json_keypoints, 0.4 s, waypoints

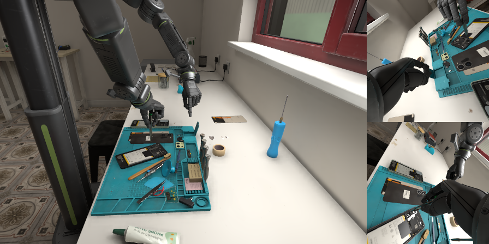R 253 -234 852, 1 4 -100, 66 75 4, 2, tips 14 31 104, 20 46 105, 5 47 106, -8 34 52, -18 34 47. L 421 -120 842, -6 0 -100, -13 99 1, 0, tips 28 -65 79, 24 -89 104, 5 -33 54, -8 -32 49, -18 -31 46. Base. Camera 189 -866 1180, 25 86 -45, 96 -26 2
{"right": {"points": [251.9, -239.6, 971.9, 245.7, -242.8, 851.6, 260.3, -226.1, 852.5], "thumb": [13.6, 31.4, 104.4], "index": [20.1, 45.9, 105.5], "middle": [5.0, 46.6, 105.7], "ring": [-7.9, 33.8, 52.1], "little": [-18.2, 33.6, 46.9]}, "left": {"points": [427.5, -119.9, 961.9, 419.4, -109.6, 842.2, 421.9, -129.5, 842.0], "thumb": [27.7, -65.2, 79.1], "index": [23.6, -89.1, 104.2], "middle": [4.6, -33.4, 53.7], "ring": [-7.9, -31.7, 49.4], "little": [-18.2, -31.3, 46.2]}, "base": [0.0, 0.0, 0.000]}

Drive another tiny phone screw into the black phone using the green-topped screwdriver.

{"right": {"points": [248.4, -238.1, 971.8, 242.0, -237.6, 851.6, 260.1, -229.1, 852.3], "thumb": [13.2, 36.3, 103.0], "index": [19.5, 43.7, 104.7], "middle": [4.9, 44.0, 104.6], "ring": [-7.9, 33.9, 52.0], "little": [-18.0, 33.7, 46.8]}, "left": {"points": [427.7, -120.2, 961.6, 419.7, -109.8, 841.9, 422.1, -129.6, 841.7], "thumb": [27.7, -65.3, 78.9], "index": [24.0, -92.3, 102.3], "middle": [4.6, -33.4, 53.6], "ring": [-7.9, -31.8, 49.3], "little": [-18.1, -31.3, 46.1]}, "base": [-0.2, 0.0, 0.001]}
